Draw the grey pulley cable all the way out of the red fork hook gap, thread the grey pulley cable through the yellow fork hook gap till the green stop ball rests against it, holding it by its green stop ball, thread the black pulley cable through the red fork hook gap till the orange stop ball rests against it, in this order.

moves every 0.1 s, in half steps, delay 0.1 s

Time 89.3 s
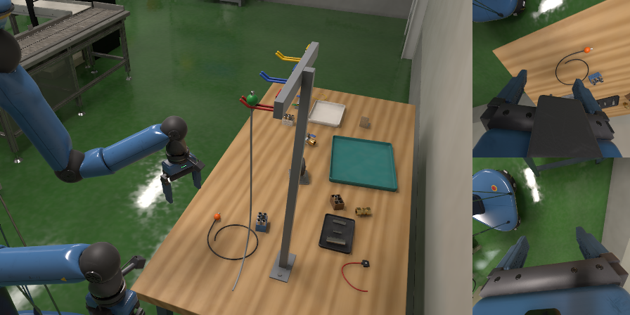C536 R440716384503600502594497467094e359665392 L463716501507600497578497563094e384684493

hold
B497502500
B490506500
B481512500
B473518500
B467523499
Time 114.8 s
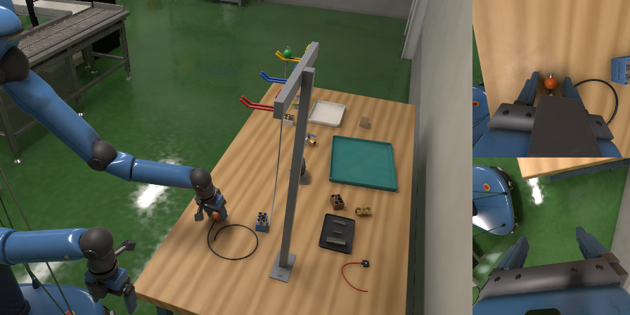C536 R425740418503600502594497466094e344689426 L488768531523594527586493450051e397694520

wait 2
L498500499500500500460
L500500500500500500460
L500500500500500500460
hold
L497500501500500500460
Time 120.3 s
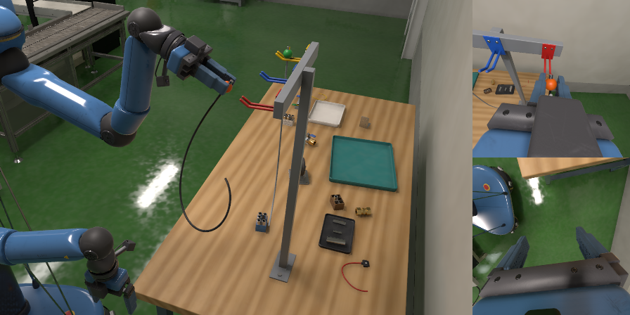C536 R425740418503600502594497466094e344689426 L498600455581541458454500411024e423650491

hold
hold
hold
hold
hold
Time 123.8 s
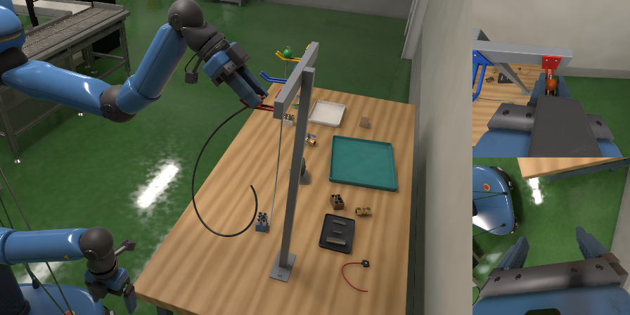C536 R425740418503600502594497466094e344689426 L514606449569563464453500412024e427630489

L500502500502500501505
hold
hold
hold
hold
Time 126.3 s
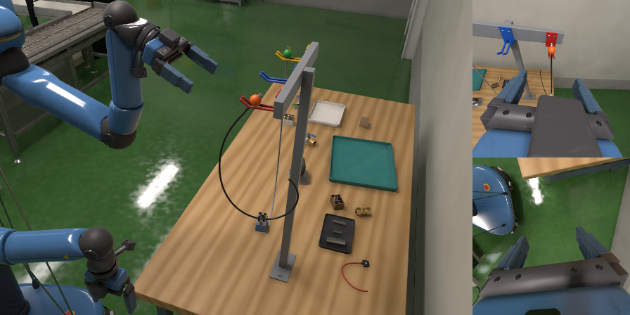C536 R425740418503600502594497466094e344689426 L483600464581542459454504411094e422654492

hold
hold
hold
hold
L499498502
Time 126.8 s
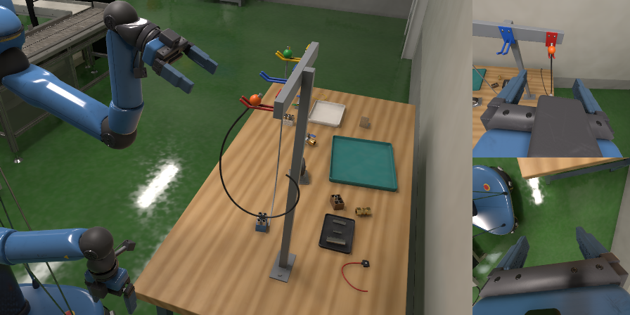C536 R425740418503600502594497466094e344689426 L483600464581542459454503411094e422654492

hold
hold
hold
hold
hold
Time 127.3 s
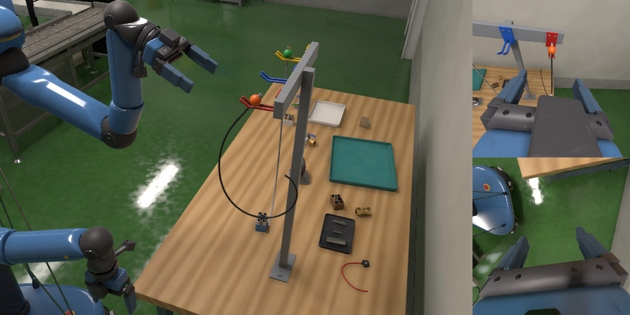C536 R425740418503600502594497466094e344689426 L483600464581542459454503411094e422653493

hold
hold
hold
hold
hold
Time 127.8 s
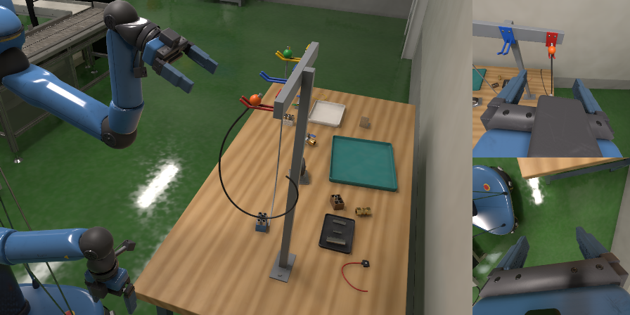C536 R425740418503600502594497466094e344689426 L483600464581542459454503411094e422653493

hold
hold
hold
hold
hold
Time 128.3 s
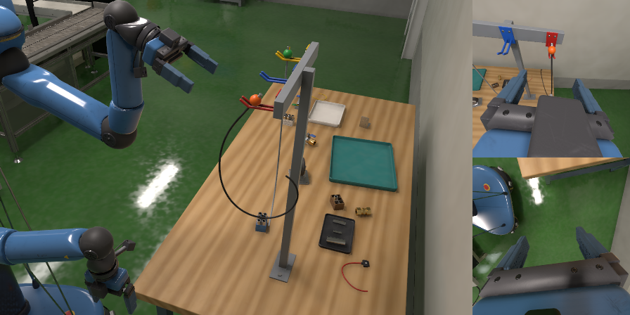C536 R425740418503600502594497466094e344689426 L483600464581542459454503411094e422653493

done
